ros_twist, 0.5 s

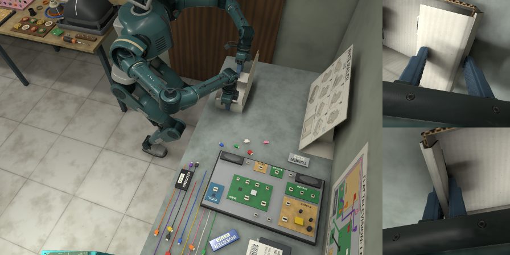R 494 -156 745, 0 0 -100, 2 100 0, 8. L 497 40 786, -1 -41 -91, 2 91 -41, 52. Base. Camera 705 -1056 1876, -25 52 -81, 94 33 -7

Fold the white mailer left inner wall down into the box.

right_twist: {linear: {x: 0.000, y: 0.000, z: 0.000}, angular: {x: 0.00, y: 0.00, z: 0.00}}
right_gripper: {position: 0.000}
left_twist: {linear: {x: 0.000, y: -0.003, z: -0.012}, angular: {x: 0.17, y: -0.01, z: 0.00}}
left_gripper: {position: 0.049}
cmd_vel: {linear: {x: 0.000, y: 0.000}, angular: {z: 0.000}}
